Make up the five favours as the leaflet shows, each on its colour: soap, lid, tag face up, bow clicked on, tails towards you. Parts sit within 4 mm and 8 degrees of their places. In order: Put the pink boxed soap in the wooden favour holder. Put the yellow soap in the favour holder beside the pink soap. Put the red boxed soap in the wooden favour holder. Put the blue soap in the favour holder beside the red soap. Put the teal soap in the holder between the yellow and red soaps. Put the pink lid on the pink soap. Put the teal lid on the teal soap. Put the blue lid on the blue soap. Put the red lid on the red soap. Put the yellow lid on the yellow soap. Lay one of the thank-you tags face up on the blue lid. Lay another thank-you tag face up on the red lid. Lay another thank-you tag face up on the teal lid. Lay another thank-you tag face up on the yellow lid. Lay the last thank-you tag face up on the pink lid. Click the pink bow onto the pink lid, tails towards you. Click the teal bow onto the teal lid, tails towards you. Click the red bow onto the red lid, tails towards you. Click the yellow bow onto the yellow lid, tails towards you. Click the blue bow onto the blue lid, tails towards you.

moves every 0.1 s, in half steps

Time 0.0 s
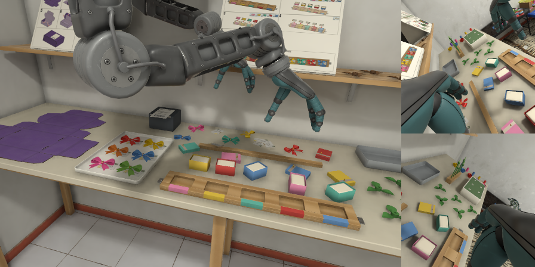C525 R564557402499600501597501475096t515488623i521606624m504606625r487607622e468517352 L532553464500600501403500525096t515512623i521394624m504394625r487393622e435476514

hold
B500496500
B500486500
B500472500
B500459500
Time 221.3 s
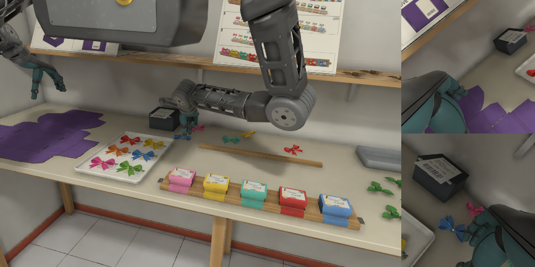C525 R492605478500600499517501599035t515522625i523572625m507572626r490540566e560545398 L364568474500600500463500407096t515512623i521394624m504394625r487393622e378516367

Re457528447
Re452526447
Re449522449
Re451518456
hold
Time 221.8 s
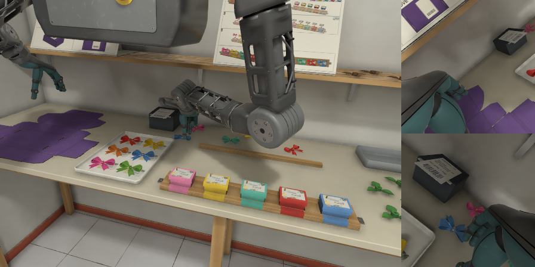C525 R492605478500600499517501599035t515522625i523572625m507572626r490540566e548552385 L364568474500600500463500407096t515512623i521394624m504394625r487393622e378516367

hold
R501500502
hold
hold
R504498514500496500500
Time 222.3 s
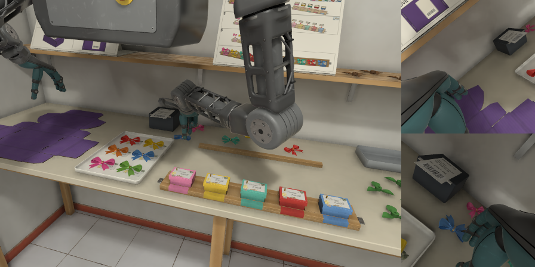C525 R492605478500600500517500599035t515522625i523572625m507572626r490540566e547552384 L364568474500600500464500407096t515512623i521394624m504394625r487393622e378516367

R508496531500492500500
R512492549500486500500
R515492561500484500500
R521494574500480500500
R523496585500476500500
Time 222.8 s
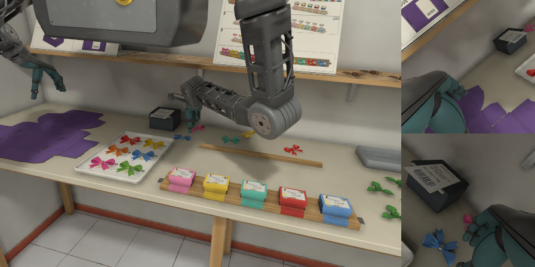C525 R496604492500600500504500600035t515522625i523572625m507572626r490540566e550550394 L364568474500600500463500407096t515512623i521394624m504394625r487393622e378516367

R526500593500474500500
R527506594500476500500
R525512588500478500500
R521516579500478500500
R517516565501482502500
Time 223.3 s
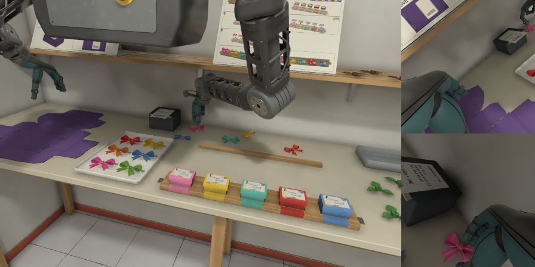C525 R503606517501600499480501598035t515522625i523572625m507572626r490540566e552544414 L364568474500600500464500407096t515512623i521394624m504394625r487393622e378516367

R513514551501486502500
R508510535502490499500
R508506523502494499500
R505504511
hold
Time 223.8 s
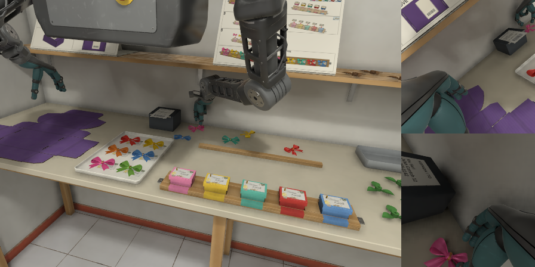C525 R504608524501600500474500597035t515522625i523572625m507572626r490540566e551541422 L364568474500600500464500407096t515512623i521394624m504394625r487393622e378516367

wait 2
R500500500
R499500498500498500500
R492502495500496500500
R486506492498494501500
R482512490498492501500
